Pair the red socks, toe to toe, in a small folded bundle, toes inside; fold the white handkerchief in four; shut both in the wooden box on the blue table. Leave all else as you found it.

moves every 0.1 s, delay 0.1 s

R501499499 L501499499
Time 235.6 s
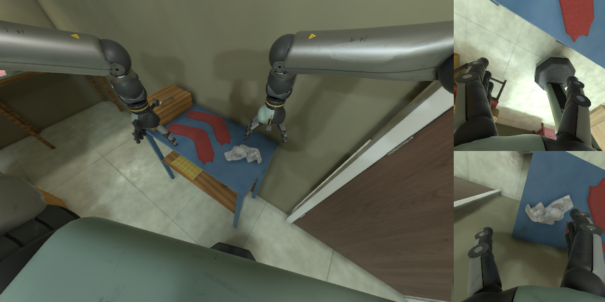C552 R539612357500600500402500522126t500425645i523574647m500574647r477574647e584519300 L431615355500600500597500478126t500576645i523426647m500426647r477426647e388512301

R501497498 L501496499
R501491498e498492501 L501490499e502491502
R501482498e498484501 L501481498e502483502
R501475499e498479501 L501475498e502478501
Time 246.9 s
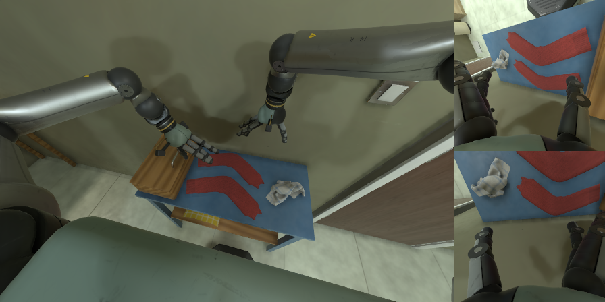C552 R539612356500600500402500522126t500424645i523603629m500574647r477603629e584519300 L474619336545587482421548538126t500576645i523398630m500426647r477398630e380552306

L509492498495488511500e517480518
L505493498495487511500e515478514
L503493499497487511500e515476512
L500493500498487511500e516476510
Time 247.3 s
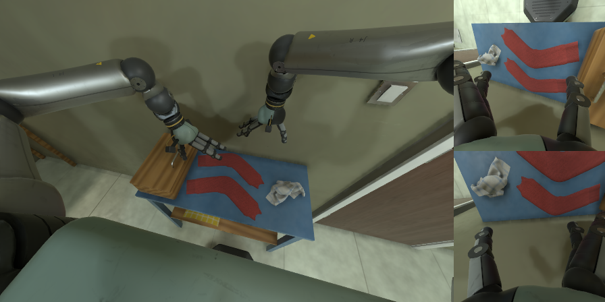C552 R539612356500600500402500522126t500424645i523603629m500574647r477603629e584519300 L475616336533593483409536518126t500576645i523398630m500426647r477398630e386542312

L498492501499487511500e515475508
L496492502500487511500e514475506
L494492503500487510500e513476504
L493492504501487509500e512476502
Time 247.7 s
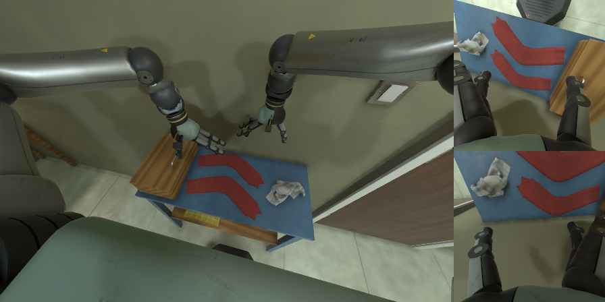C552 R539612356500600500402500522126t500424645i523603629m500574647r477603629e584519300 L473613337521597488402521499126t500576645i523398630m500426647r477398630e392532314

L493492504502488509500e511477501
L492492503502489508500e511480500
L491491503502489508500e510482500
L491491504502489507500e510482499
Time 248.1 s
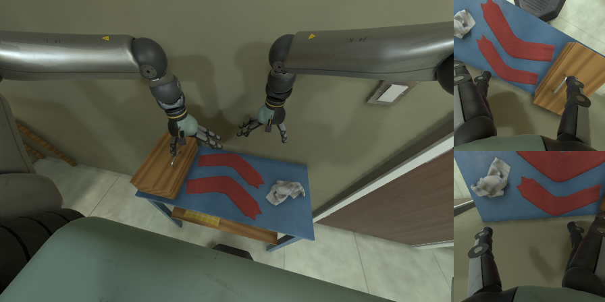C552 R539612356500600500402500522126t500424645i523603629m500574647r477603629e584519300 L469610340511599493402510482126t500576645i523398630m500426647r477398630e395523314

L492493503502491506500e509483498
L493493503503492505500e508486498
L494493502503492505500e507488499
L494494502502493504500e506490499
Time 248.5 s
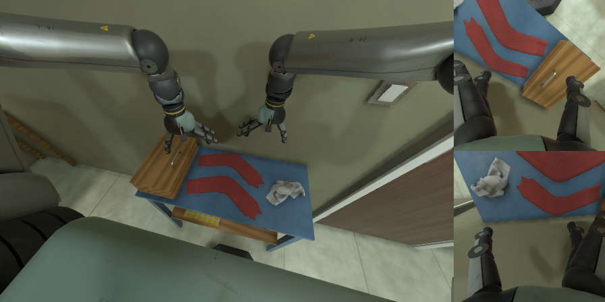C552 R539612356500600500402500522126t500424645i523603629m500574647r477603629e584519300 L465607342504600498405503469126t500576645i523398630m500426647r477398630e398516312

L496495501501495503500e505492499
L497496501501496502500e505494500
L498497500501498502500e504494500
L499498499501499501500e503497501
